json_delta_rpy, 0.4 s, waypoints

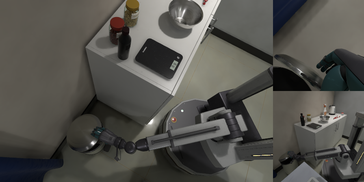R 794 -171 460, 49 -42 -76, 58 -49 65, 59, tips 15 10 121, 21 85 123, 4 85 123, -12 86 119, -27 86 105. Camera 743 -2 1596, -22 -33 -92, -95 28 13

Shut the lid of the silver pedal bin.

{"arm": {"position": {"x": -19.2, "y": 16.2, "z": -66.1}, "rotation": {"roll": -4.5, "pitch": -6.0, "yaw": 1.2}, "grip": 0.65, "thumb": {"thumb_x": 0.0, "thumb_y": -0.2, "thumb_z": 0.0}, "index": {"index_x": -0.3, "index_y": 0.0, "index_z": 0.0}, "middle": {"middle_x": 0.0, "middle_y": -0.2, "middle_z": 0.0}, "ring": {"ring_x": 0.0, "ring_y": -0.9, "ring_z": 0.0}, "little": {"little_x": 0.0, "little_y": 0.0, "little_z": -0.5}}}
